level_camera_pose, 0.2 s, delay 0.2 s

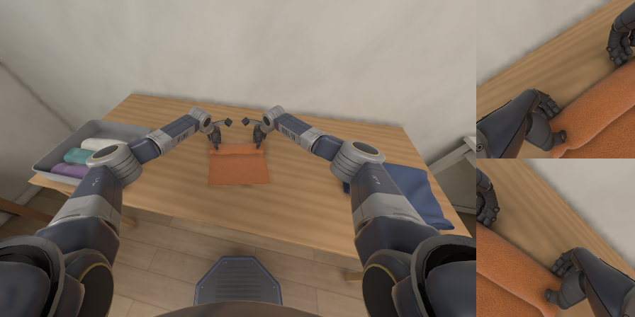R 96 594 566, -7 98 -17, -8 17 98, 36, tips 15 21 125, 21 72 125, 4 72 125, -13 73 122, -28 75 109. L -105 593 557, 8 98 -18, -6 -17 -98, 36, tips 15 -21 124, 21 -72 125, 4 -73 125, -13 -72 121, -28 -74 109. Base. Head 0 52. Camera 1425, 0 79 62, 100 0 0
R524648392493598483492517598036t500500500i500500500m500500500r500500500l500500500 L474648389508598482494483402036t500500500i500500500m500500500r500500500l500500500 B500500500 E500500

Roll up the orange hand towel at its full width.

R524651391493597479492520598036m500499500r500499500 L474651389508597479494479402035t500499500 E501500
